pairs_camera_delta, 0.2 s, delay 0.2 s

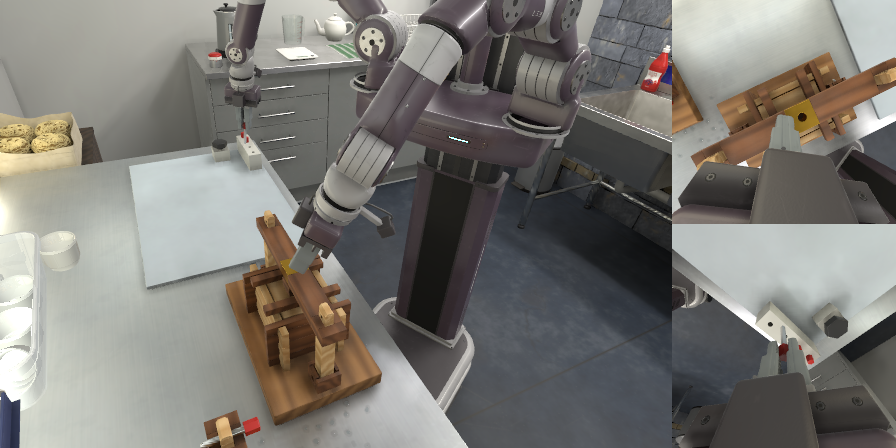R -279 -305 1297, -9 74 67, -98 -17 6, 13. L -59 64 699, -44 68 58, 18 -57 80, 0. Base. Camera 673, 4 -81 -58

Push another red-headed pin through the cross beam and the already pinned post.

R: position x=-4 y=+32 z=-82 rotation rx=-4.1 ry=-0.1 rz=+13.2 grip=-13 | L: position x=+0 y=+0 z=+0 rotation rx=+0.1 ry=-0.1 rz=+0.1 | base forward=+0 left=+0 turn_left=+0.0
